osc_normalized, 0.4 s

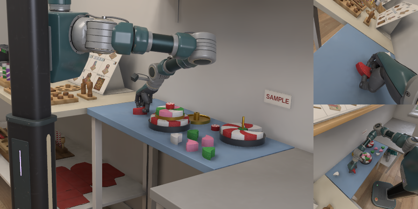R 494 -64 809, -3 3 -100, 54 84 0, 15, tips 17 25 106, 18 66 108, 6 44 72, -10 40 64, -21 39 58. Base. Camera -1097 -1002 1307, 85 46 -24, 48 -87 3

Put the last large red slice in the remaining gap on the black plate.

[0.001, -0.008, 0.105, 0.000, 0.000, 0.000, 1.00, 0.001, 0.014, 0.003, 0.002, -0.013, -0.001, 0.000, 0.001, -0.024, 0.001, 0.002, -0.021, 0.004, 0.008, -0.021, 0.000, 0.000, 0.000]
